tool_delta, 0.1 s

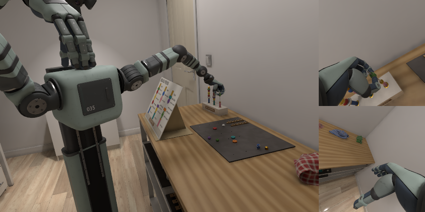R -148 15 372, 0 100 0, 70 0 -71, 81, tips 13 -10 103, 18 89 104, 3 90 105, -11 90 102. L 361 355 1318, 11 97 -21, -90 1 -44, 4, tips 15 -26 90, 16 -49 91, 6 -38 54, -9 -35 49. Base. Camera 482, -3 28 96, 100 9 0

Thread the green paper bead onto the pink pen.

R500500500500500500500 L496500512500500500496t501496499i501504498m500500500r500500500 B500500500
